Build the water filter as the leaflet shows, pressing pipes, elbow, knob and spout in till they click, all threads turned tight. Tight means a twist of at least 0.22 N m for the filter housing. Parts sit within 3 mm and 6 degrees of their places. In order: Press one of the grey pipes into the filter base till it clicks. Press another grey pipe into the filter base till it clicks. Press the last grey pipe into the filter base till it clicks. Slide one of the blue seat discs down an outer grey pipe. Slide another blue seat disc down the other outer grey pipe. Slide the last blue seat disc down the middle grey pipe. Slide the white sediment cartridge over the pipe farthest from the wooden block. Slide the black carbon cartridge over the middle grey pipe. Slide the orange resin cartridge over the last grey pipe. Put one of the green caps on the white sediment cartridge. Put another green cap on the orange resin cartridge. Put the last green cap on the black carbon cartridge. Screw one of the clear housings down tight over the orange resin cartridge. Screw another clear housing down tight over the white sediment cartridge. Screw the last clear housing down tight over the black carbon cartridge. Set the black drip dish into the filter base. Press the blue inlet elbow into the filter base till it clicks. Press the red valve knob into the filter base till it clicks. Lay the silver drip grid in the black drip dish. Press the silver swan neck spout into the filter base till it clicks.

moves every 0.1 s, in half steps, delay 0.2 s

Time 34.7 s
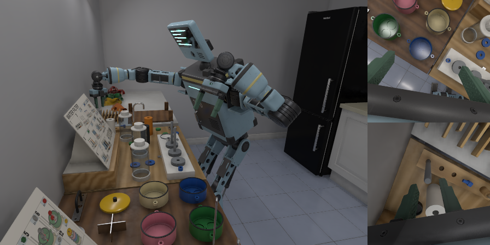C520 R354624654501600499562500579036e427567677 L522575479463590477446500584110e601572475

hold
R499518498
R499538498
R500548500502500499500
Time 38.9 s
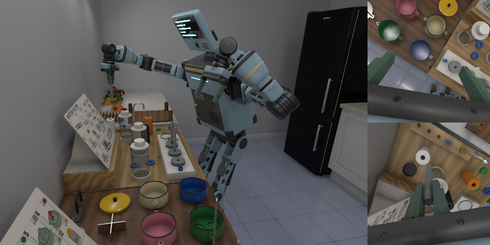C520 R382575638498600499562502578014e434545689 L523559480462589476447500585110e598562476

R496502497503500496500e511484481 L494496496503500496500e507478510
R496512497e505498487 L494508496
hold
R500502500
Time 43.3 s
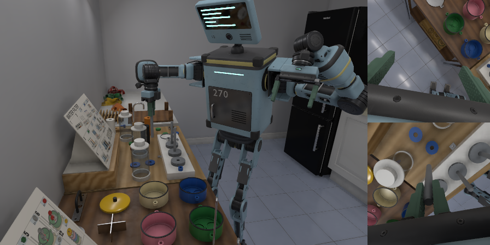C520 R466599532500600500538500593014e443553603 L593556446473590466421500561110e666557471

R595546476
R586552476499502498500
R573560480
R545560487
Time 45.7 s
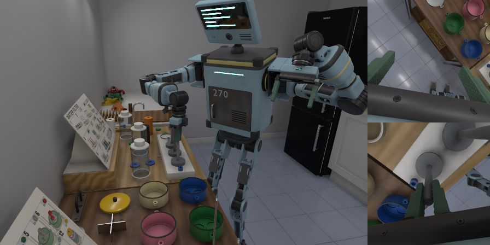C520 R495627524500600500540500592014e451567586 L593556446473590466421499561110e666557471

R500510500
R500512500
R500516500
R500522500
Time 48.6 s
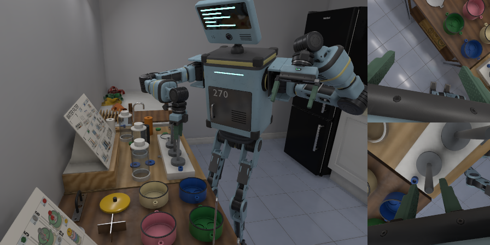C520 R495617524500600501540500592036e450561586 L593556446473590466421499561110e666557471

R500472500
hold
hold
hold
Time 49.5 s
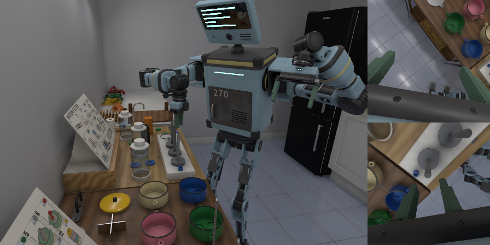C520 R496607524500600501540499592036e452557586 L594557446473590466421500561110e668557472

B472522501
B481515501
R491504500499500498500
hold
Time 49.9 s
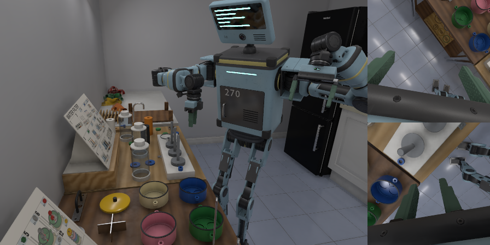C520 R516607528499600501539500592036e470557589 L614556451473590466421499561110e687557476

hold
R499500498
hold
hold
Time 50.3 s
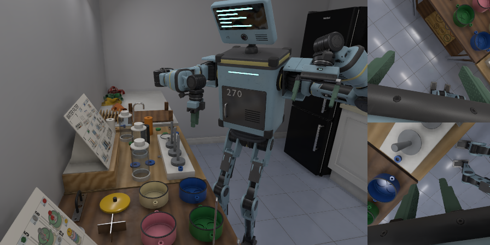C520 R514607528500600501540499592036e470558589 L613557450473590466421500561110e686557476

hold
hold
hold
hold
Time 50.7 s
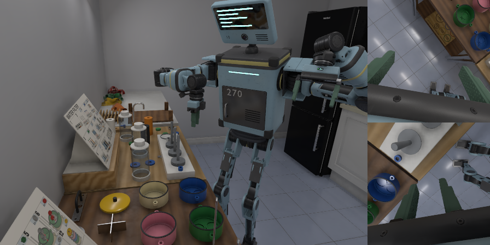C520 R515607528500600501539500592036e470558589 L614557451473590466421499561110e687557476

R494500501499508498534
R483502502498518496500
R471504500497528495500
R467504500497534495500
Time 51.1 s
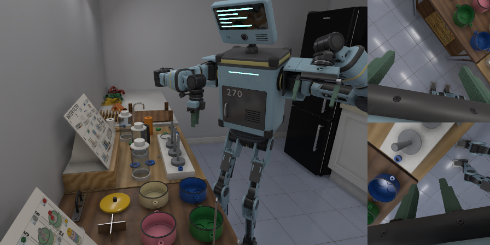C520 R515607528500600500541500591037e470558590 L614557451473590466421499561110e687557476

R465504501495536494500
R466502503495536494500
R463502502495536494500
R464502500494536496500
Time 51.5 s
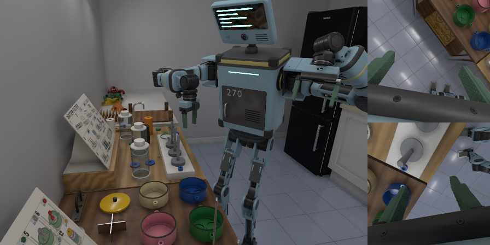C520 R507608528505600497565499576070e467559598 L614557451473590466421499561110e687557476

R462504500494536496500
R465504501494536496500
R463504502494536496500
R462502500494536496500
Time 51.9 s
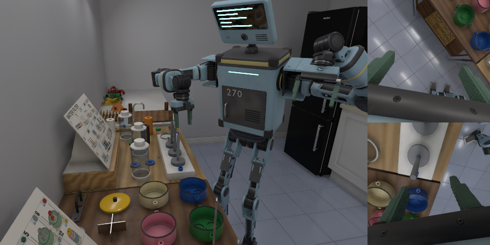C520 R500608528506599492581500559070e465560603 L614557451473590466421499561110e687557476

R462502500492536497500
R464504500492538497500
R462504500492538497500
R462502500493536499500
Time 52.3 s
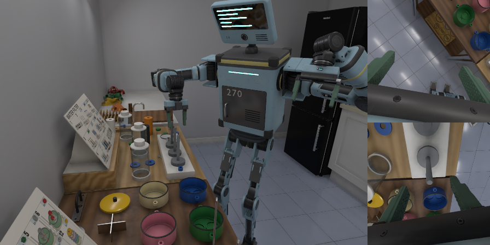C520 R491609529505599484595500531070e464562610 L614557451473590466421499561110e687557476

R462502500493536499500
R461502501493536499500
R461504501492536502500e497496521
R461504501492536502500
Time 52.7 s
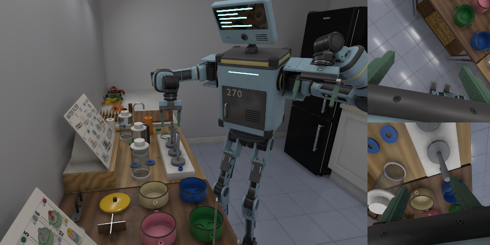C520 R484609529502598479600499507070e463562614 L614557451473590466421499561110e687557476

R461502501492536502500
R461502501494536501500
R461502501495536503500
R459502502493538503500
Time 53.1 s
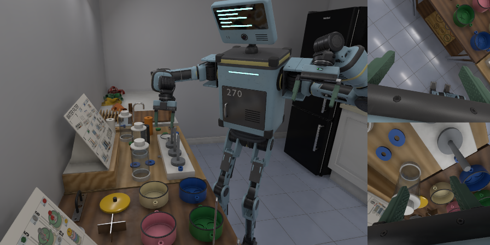C520 R476610529495596473598500479070e462562618 L614557451473590466421499561110e687557476

R460502504493536503500
R461502503493536503500
R461504503493536503500
R460504504494536505500
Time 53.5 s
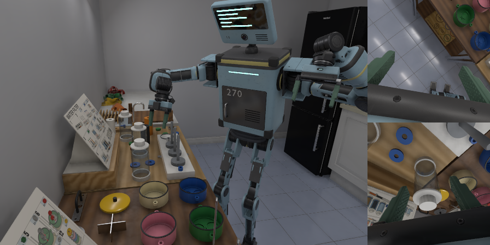C520 R467611529485595472588500453070e462563620 L614557451473590466421499561110e687557476

R458502505494538505500
R460502504494538505500
R460504504496536506500
R460504504496536506500
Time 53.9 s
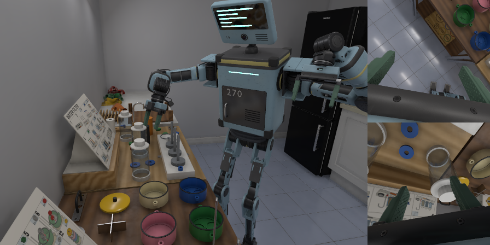C520 R458611530474593473572499431070e462564621 L614557451473590466421499561110e687557476

R460510504496536506500e501500488
R462520505496536506500e500504487
R461534506497536508500e504514485
R461552506497536508500e507524481
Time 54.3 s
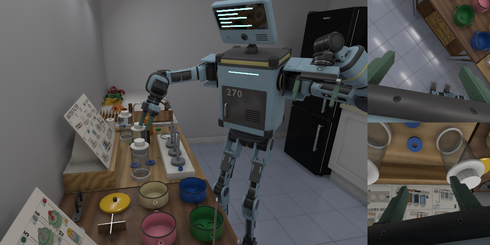C520 R448613531462590479547500412070e463565618 L614556451473590466421499561110e687557476

R464572504497534508500e508530480
R468596507498530505500
R476602505500522504500
R484604503500516504500
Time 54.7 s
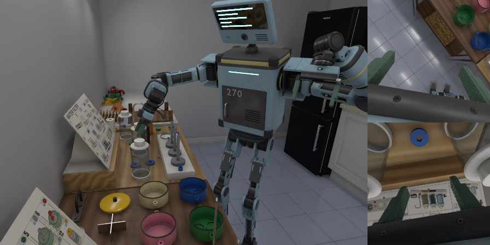C520 R440627532453588489523500403070e465571614 L614557451473590466421500561110e687557476

R492608502499508503500
R496602500498504501500
R498582501
R500558500
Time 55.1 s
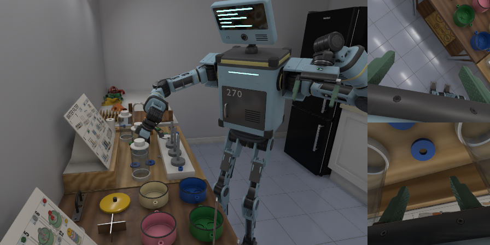C520 R437647533451587494513500401070e468579610 L614556451473590466421500561110e687557476

R500530500
hold
hold
hold
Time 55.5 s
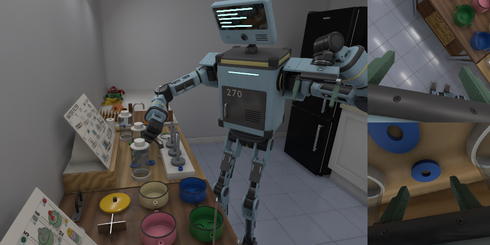C520 R436660533451587494512500401070e470585608 L614557451473590466421499561110e687557476

R498514501
R494528501501500502500
R494532501
R497524499
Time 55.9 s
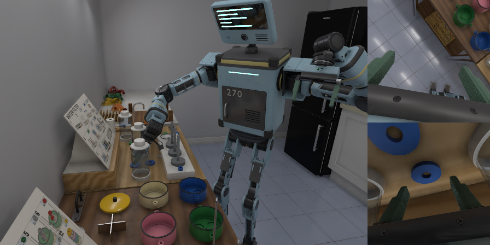C520 R436663533450586494512500401070e471587607 L614557451473590466421499561110e687557476

R499514503
R501506502
hold
R500500500500500500472
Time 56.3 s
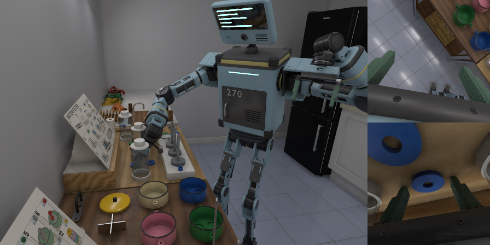C520 R435667533450586494512500401070e472588606 L614557451473590466421499561110e687557476

hold
hold
hold
hold
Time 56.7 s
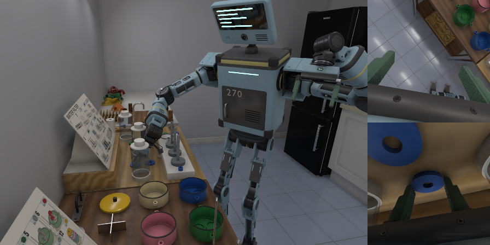C520 R435667533450586494512500401049e472588606 L614557451473590466421499561110e687557476

hold
R499476498500500500504e492482502
R499448498
R500420500
R503408501
R506396499
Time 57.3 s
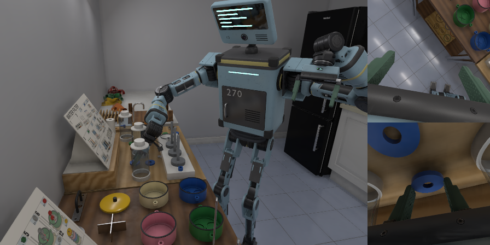C520 R435661533450586494512500401049e471585607 L614556451473590466421499561110e687557476

R517398498502494499500
R537404493502486499500
R557418488500478500500
R574432484500472500500e490470511
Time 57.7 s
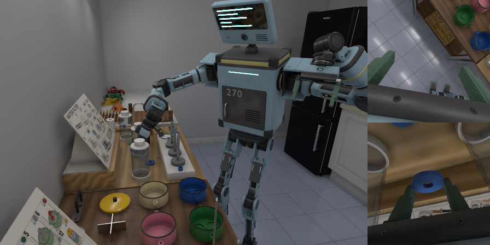C520 R438637533450586493515500401049e466575613 L614557451473590466421499561110e687557476

R585446483500466500500
R594454483502464499500
R594456483501464497500
R593456482499464498500
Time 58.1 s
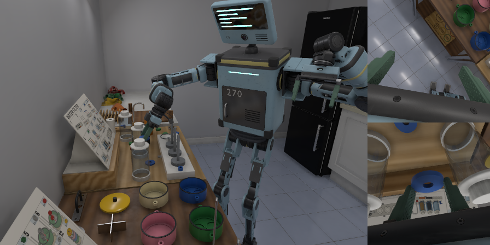C520 R455623530453586481537500407049e464570614 L614557451473590466421499561110e687557476

R595456481500464500500
R598454482500464500500e501480475
R596458483502464499500
R589472486502466499500
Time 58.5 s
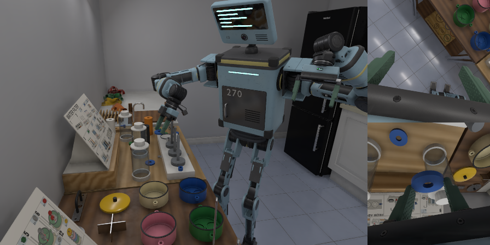C520 R476613526460586469561500421049e464567611 L614557451473590466421499561110e687557476

R578492487499470498500
R547518491499482498500
R516536497
R500528500
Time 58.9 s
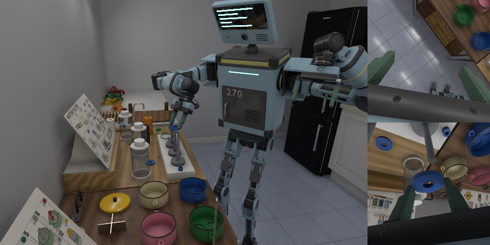C520 R494609523469587461578500437049e465567606 L614557451473590466421499561110e687557476

hold
hold
hold
R500512500501500502500
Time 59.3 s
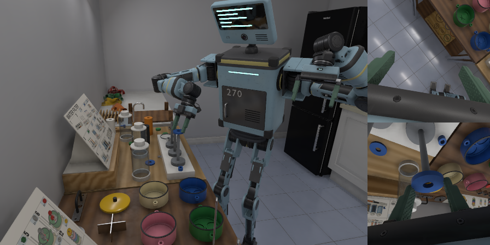C520 R494613523469587461578500438049e466568606 L614556451473590466421499561110e687557476

R500524500
R501526502
R500524500498500501500
R500534500
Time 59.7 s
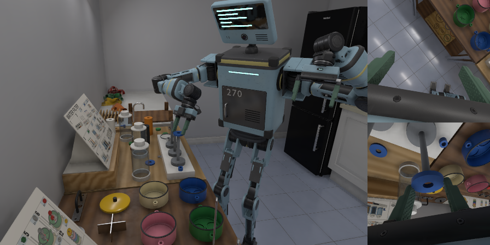C520 R494617523469587461578501438049e466570606 L614557451473590466421499561110e687557476

R500548500e504516503
R500564500
R500574500
R500580500
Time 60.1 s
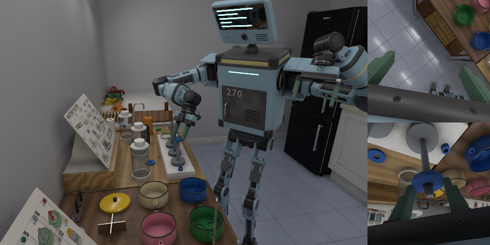C520 R494627523468586461578500438049e467575607 L614556451473590466421499561110e687557476

R500580500
R500576500
R500570500e511526499
R500550500
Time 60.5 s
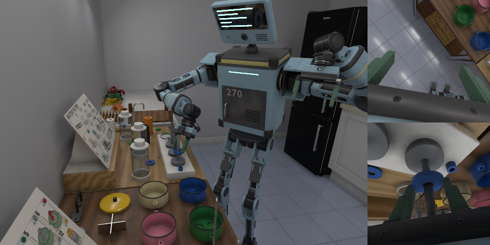C520 R494645523468586461578500438049e470583607 L614557451473590466421499561110e687557476

R502532499
R500514500
hold
hold
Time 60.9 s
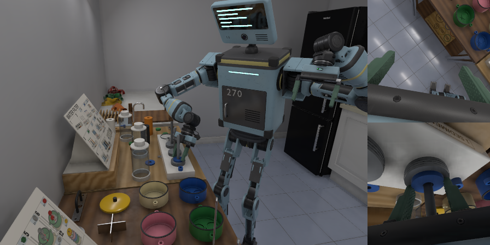C520 R495652523468586460578500438049e471586607 L614556451473590466421499561110e687557476

R499502503502500499521
hold
R500502500500500500500
R500500500
R500484500
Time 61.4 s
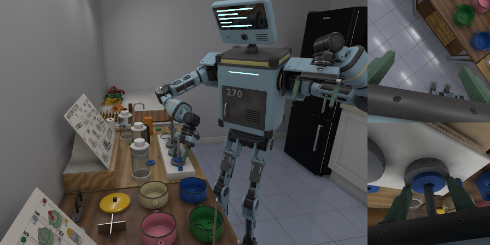C520 R495652523469587461578500438067e471586607 L614557451473590466421499561110e687557476

R500460500
R500430500
R500408500
R500394500e482448495
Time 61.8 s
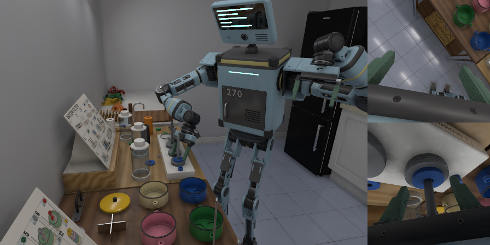C520 R495648523469586461578500438070e470585607 L614557451473590466421499561110e687557476

R500388500e483442493
R500390500e485446492
R500390500e489448492
R488404517500498500500e487452515
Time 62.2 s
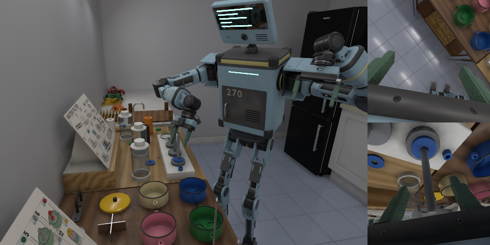C520 R494627523469586461578500438070e467574607 L614557451473590466421499561110e687557476

R468430544500494500500
R452470570502492499500
R442502583500490500500
R440524587500490500500
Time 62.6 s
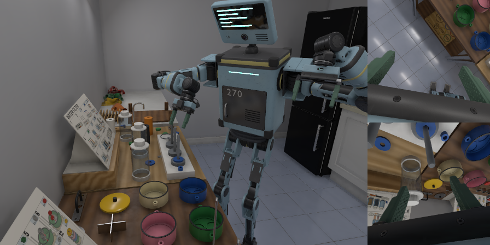C520 R490606529470586460580500440070e463563618 L614557450473590466421499561110e687557476

R440530587500488500500
R440528587500488500500
R442528588500490500500
R445530593502490499500
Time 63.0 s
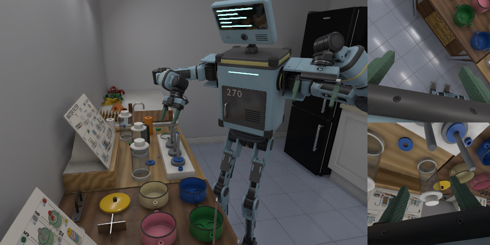C520 R479609546473586458584500446070e463562639 L614557451473590466421499561110e687557476

R451532597502488499500
R460532597500488500500
R471532601500488500500
R482532604501488502500
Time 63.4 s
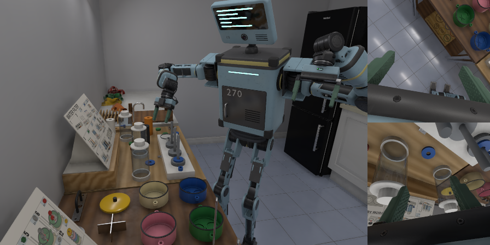C520 R467616566477587456588500453070e472556665 L614557451473590466421499561110e687557476

R491532606501486502500e568458576
R504532605502486499500e569460569
R514532607502488499500e570458557
R525532603500488500500e566452546
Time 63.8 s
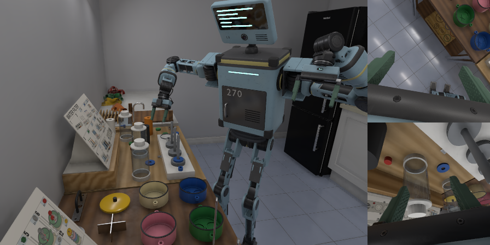C520 R463623591481587454593501463070e489545687 L614557451473590466421499561110e687557476

R536532602500488500500e564448536
R542530600500488500500e557446526
R548532599502488499500e546444513
R546528591502488499500e539454508
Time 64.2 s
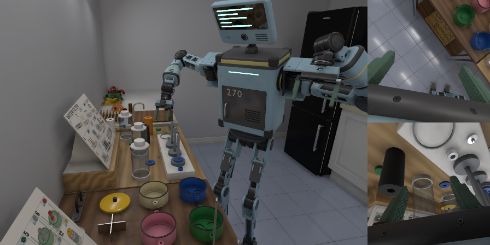C520 R469630613485586452596500471070e503534696 L614556451473590466421499561110e687557476

R541526585502490499500e552482521
R538526579501490502500e571516537
R540540578500488500500e578542542
R541560576502488499500e571558537
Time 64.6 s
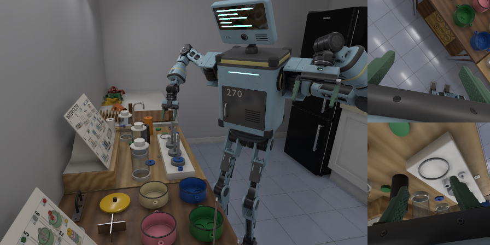C520 R478636632489587452598500478070e515530700 L614557450473590466421499561110e687557476

R533580559502492499500e541568525
R524588540500494500500e513570514
R511578523e491558504
R505560511502498499500e484542499
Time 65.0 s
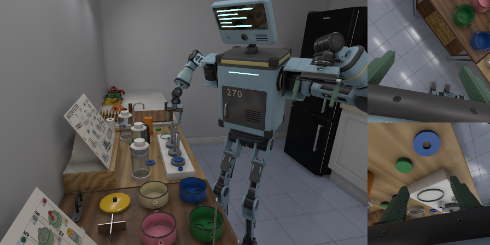C520 R486650646492587451599501484070e525544707 L614556451473590466421499561110e687557476

R501532502
hold
hold
hold
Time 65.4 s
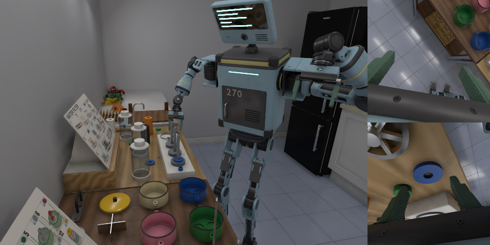C520 R487660648493587451599500486070e523550706 L614557451473590466421499561110e687557476

R500510496
R503520492
R503524492
R500522496
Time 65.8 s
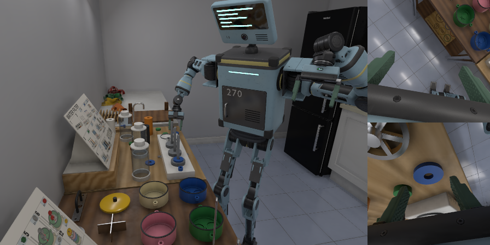C520 R487662648493587451599500486070e521551706 L614557451473590466421499561110e687557476

R499514498
hold
hold
R501500502500500500472
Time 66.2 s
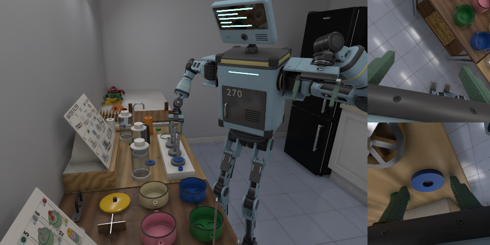C520 R487666647493587451599500486070e519554705 L614557451473590466421499561110e687557476

hold
R500500500
hold
hold
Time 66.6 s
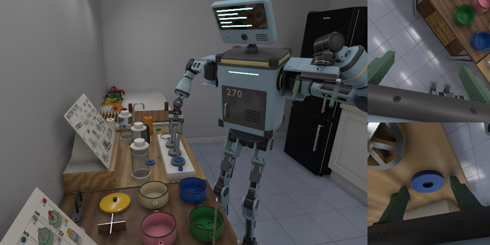C520 R487666647493587451599500486070e520554705 L614557451473590466421499561110e687557476

hold
hold
hold
hold
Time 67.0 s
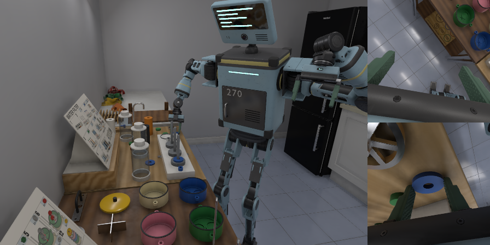C520 R487666647493587451599500486049e519554705 L614557451473590466421499561110e687557476

hold
R501476497500500500504
R501450493500498500500
R499430476500494500500
R498422454498490501500
R496428433498486501500e464444480
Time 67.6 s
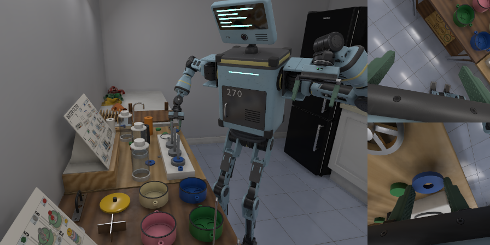C520 R487656645493587451599500488049e519545705 L614556451473590466421500561110e687557476

R496436418499484498500e448454470
R497442411499484498500e445464469
R499442410498482501500
R497440411498482501500
